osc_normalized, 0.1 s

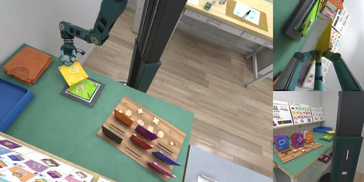R 376 -28 107, 10 100 -2, 2 2 100, 0, tips 0 -9 152, 5 3 151, -6 3 151. Base. Camera 215 558 863, -25 -39 -89, -95 26 15

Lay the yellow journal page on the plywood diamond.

[-0.005, 0.073, 0.015, 0.007, -0.012, 0.113, 0.57, 0.000, 0.000, 0.000, 0.000, 0.000, 0.000, 0.000, 0.000, 0.000, 0.000, 0.000, 0.000]
